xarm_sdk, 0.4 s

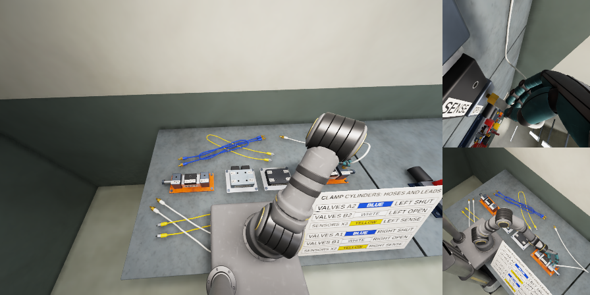R 317 -441 958, -45 -79 -41, 87 -50 0, 2, tips 12 30 104, 20 46 103, 5 44 106. Base. Camera 12 154 1543, 59 -3 -81, -6 -100 0
arm.set_servo_cartesian([317.0, -440.6, 957.8, 179.5, 65.9, 59.6])
arm.set_gripper_position(22)
arm.move_thumb(12.1, 30.2, 104.4)
arm.move_index(20.4, 45.7, 103.2)
arm.move_middle(5.3, 44.0, 106.0)
base.move(0.0, 0.0, 0.0)

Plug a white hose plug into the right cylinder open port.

arm.set_servo_cartesian([315.6, -442.2, 954.5, 179.4, 65.9, 59.5])
arm.set_gripper_position(0)
arm.move_thumb(14.3, 50.1, 96.4)
arm.move_index(18.7, 42.8, 102.1)
arm.move_middle(4.0, 32.2, 100.2)
base.move(0.0, -0.1, 0.0)
